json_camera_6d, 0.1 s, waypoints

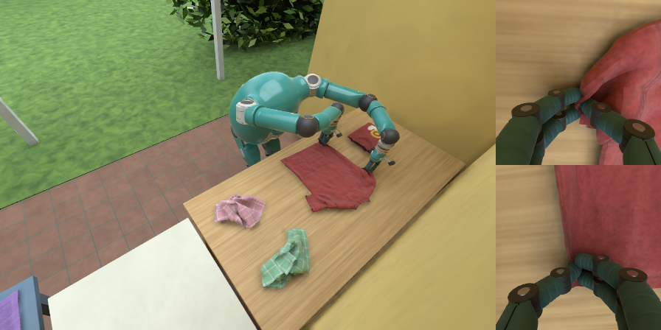R 448 -131 1362, -1 64 77, -84 41 -36, 0, tips 0 -5 146, 12 5 146, -12 6 147. L 641 24 1236, -3 65 76, -81 43 -40, 0, tips 0 11 146, 12 -5 147, -12 -4 148. Base. Camera 1763, 2 -65 -76
{"right": {"position": [0.448, -0.131, 1.362], "rotation": [0.547, 0.645, -0.534, -0.837, 0.413, -0.359], "gripper": 0.000, "thumb": [0.000, -0.005, 0.146], "index": [0.012, 0.005, 0.146], "middle": [-0.012, 0.006, 0.147]}, "left": {"position": [0.641, 0.024, 1.236], "rotation": [0.584, 0.625, -0.518, -0.811, 0.427, -0.400], "gripper": 0.000, "thumb": [0.000, 0.011, 0.146], "index": [0.012, -0.005, 0.147], "middle": [-0.012, -0.004, 0.148]}, "base": [0.000, 0.000, 0.000]}

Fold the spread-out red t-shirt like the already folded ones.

{"right": {"position": [0.448, -0.128, 1.365], "rotation": [0.547, 0.645, -0.533, -0.837, 0.413, -0.359], "gripper": 0.000, "thumb": [0.000, 0.026, 0.123], "index": [0.012, -0.017, 0.133], "middle": [-0.012, -0.019, 0.132]}, "left": {"position": [0.642, 0.027, 1.240], "rotation": [0.585, 0.627, -0.514, -0.810, 0.431, -0.397], "gripper": 0.001, "thumb": [0.000, -0.022, 0.126], "index": [0.012, 0.022, 0.132], "middle": [-0.012, 0.024, 0.131]}, "base": [0.000, -0.001, 0.000]}
